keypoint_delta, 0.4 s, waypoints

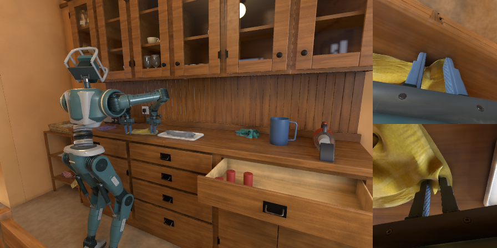R -294 399 1669, -11 99 5, 92 12 -37, 18. L -511 399 1697, 1 100 0, -95 0 30, 30. Base. Camera 599, -1 20 98, 100 3 0

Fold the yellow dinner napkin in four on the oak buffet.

R501502500495500501503501497 L500503500506500498495500502
